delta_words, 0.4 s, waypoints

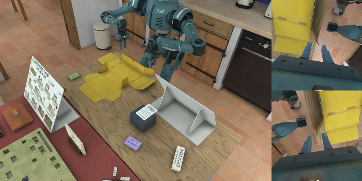R -103 914 1471, -1 100 -1, -74 -1 -67, 34. L 127 914 1227, 1 100 1, 72 -2 70, 35. Base. Camera 1816, 0 69 72, 100 0 0

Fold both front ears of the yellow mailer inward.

R right 1 down 44 near 4 cw 2 close 34 L right 1 down 44 away 2 ccw 3 close 35 B500500500
